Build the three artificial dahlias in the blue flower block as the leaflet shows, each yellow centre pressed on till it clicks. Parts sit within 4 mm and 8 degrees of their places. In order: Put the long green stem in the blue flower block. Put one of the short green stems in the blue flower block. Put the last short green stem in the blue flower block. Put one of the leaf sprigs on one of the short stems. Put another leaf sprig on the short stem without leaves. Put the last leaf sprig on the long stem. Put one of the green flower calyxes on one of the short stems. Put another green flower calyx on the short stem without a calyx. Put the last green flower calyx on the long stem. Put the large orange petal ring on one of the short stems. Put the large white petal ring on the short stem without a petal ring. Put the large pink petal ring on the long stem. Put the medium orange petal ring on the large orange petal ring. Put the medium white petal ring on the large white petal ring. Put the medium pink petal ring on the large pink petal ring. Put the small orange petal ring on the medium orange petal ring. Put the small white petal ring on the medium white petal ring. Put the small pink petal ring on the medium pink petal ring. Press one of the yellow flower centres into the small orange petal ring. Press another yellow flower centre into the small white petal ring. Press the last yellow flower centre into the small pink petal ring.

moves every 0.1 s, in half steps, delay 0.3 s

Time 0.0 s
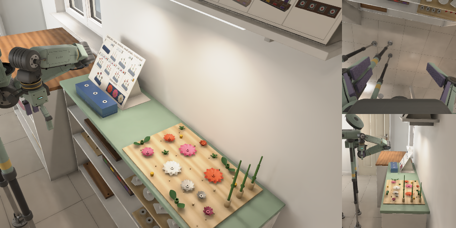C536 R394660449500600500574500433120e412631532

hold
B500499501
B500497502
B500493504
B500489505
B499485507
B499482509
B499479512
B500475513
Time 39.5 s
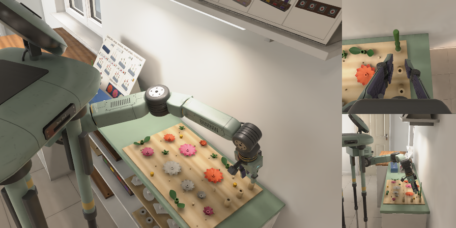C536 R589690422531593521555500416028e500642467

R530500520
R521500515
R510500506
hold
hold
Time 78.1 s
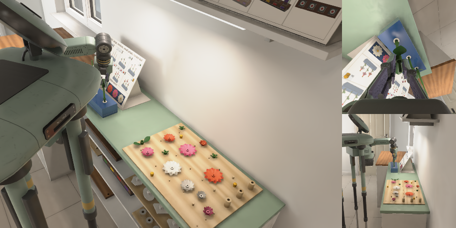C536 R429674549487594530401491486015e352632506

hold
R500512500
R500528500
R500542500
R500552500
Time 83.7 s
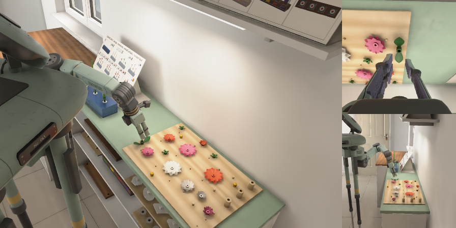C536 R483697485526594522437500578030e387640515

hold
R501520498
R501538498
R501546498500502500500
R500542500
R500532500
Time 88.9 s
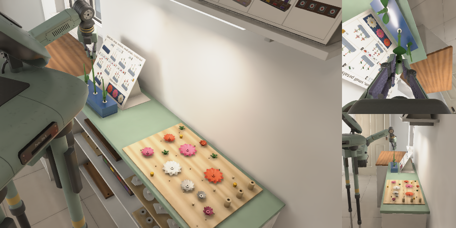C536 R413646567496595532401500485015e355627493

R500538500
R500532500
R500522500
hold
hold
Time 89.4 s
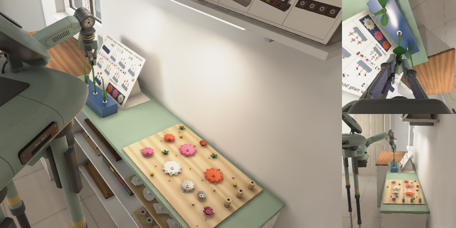C536 R413655567496595532401500485015e352631493

R500500500
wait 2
R500504500
R499508502
R499510502
R500508500
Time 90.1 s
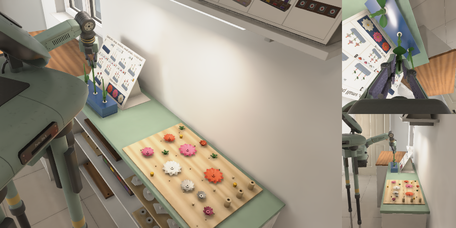C536 R413658567496595532401500486015e351633493

R500506500
R500502500
hold
hold
R500514500
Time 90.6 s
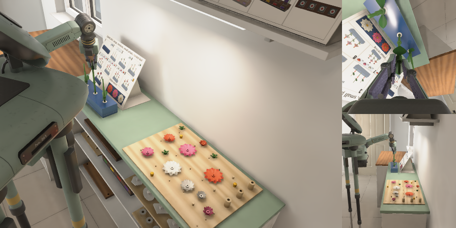C536 R413660567496595532401500485015e351633493

R500532500
R500550500
R500560500e485536503
R500560500
R500554500
R500538500
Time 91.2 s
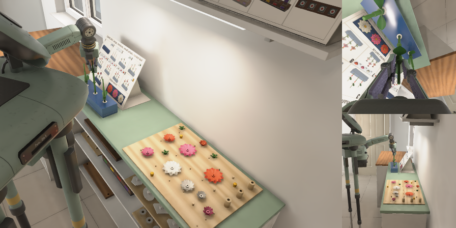C536 R413666567495595532401500485015e349636493

R500522500
R500510500
R500506500500500500515
hold
hold
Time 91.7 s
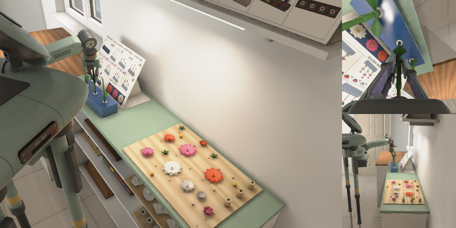C536 R413678567496595532401500486015e347643493

hold
hold
hold
hold
hold
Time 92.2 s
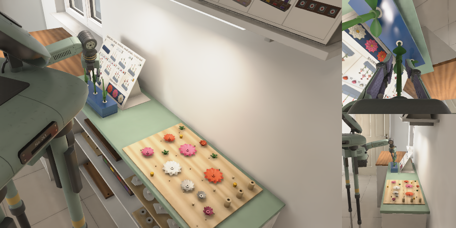C536 R413678567496594532401500486030e347643493

R500482500
R500460500
R500430500
R500408500
R500398500
R503400497
R509422489500504500500
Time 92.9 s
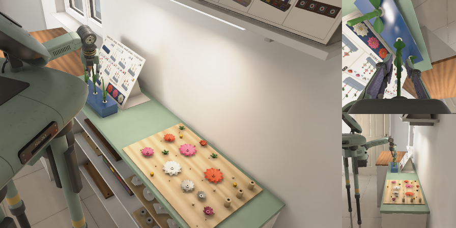C536 R412667568496594532401500486030e349636493

R518444479500512500500
R527474468497522500500
R534492461496532502500
R539506457494538500500e496520507
R541514456494538500515
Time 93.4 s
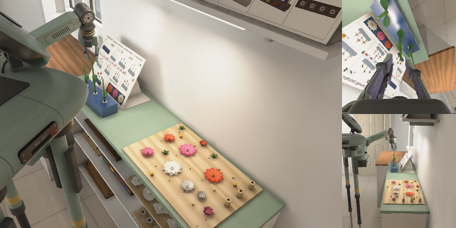C536 R415646564498595532400501492030e354627492

R543520456494536500500
R545524454494536500500
R546526455494538500500
R546526455496538502500
R546526455496538502500
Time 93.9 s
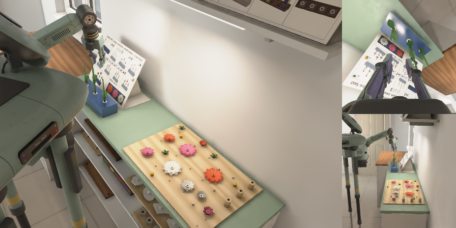C536 R426649552507596527403500525038e353632494

R545524457496536502500e504494501
R546526455496536502500e507490501
R548526454495538503500
R546526455495538503500
R545526457496536502500
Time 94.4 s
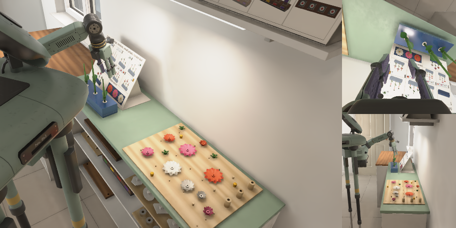C536 R438656540513597520418499557045e354634496

R545526457496536502500
R546526455497536503500
R548526457497538503500
R546526455496538505500
R545526457496536505500
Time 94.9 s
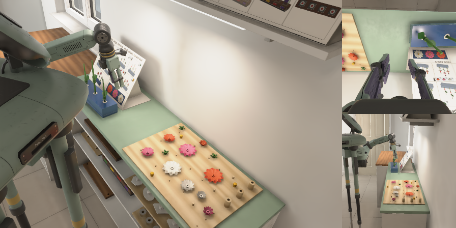C536 R451663528516598512442500581045e360638503

R545526457497536503500
R546526455499538504500
R545524457499536504500
R546524455499536504500
R546526455500538503500
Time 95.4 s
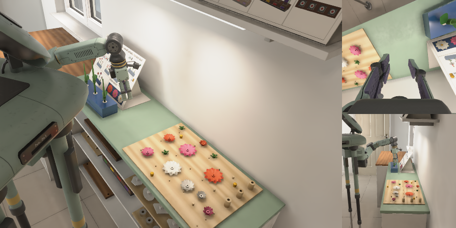C536 R462670517515599505470500595045e368640508

R545526457500538503500
R545526457499536504500
R548526454499536504500
R546526455500536503500
R546526455502538504500
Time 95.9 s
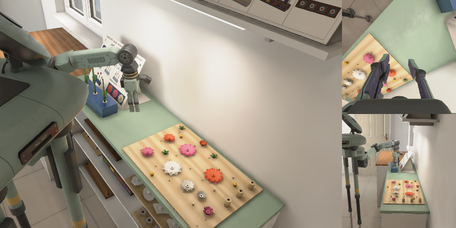C536 R475677506512599500505500600045e381642515

R546526455502538504500
R546524458502536504500
R546524458500536503500
R546524455502536501500
R546526455503538503500e571514503
